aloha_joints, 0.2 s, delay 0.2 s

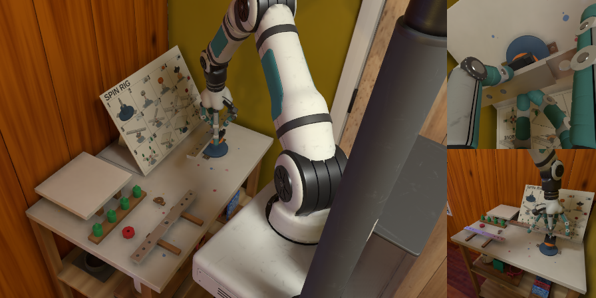R joints 33 47 91 -11 37 -44, 556 -355 133, 1 -15 -99, 94 33 -4, 22, tips 0 -29 145, 99 -32 141, 8 13 146, -5 11 147, -72 -22 150. Torso joints 781. Base. Camera -114 534 952, 44 -62 -65, -78 -62 7
[0.574, 0.827, 1.582, -0.193, 0.651, -0.769, 0.14, 0.000, -0.029, 0.145, 0.099, -0.032, 0.141, 0.008, 0.013, 0.146, -0.005, 0.011, 0.147, -0.072, -0.022, 0.150, 0.781, 0.000, 0.000, 0.000]

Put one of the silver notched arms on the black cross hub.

[0.626, 0.972, 1.318, -0.162, 0.760, -0.857, 0.04, 0.000, -0.015, 0.138, 0.102, -0.033, 0.138, 0.003, 0.003, 0.140, -0.001, 0.001, 0.141, -0.070, -0.022, 0.151, 0.781, 0.000, 0.000, 0.000]
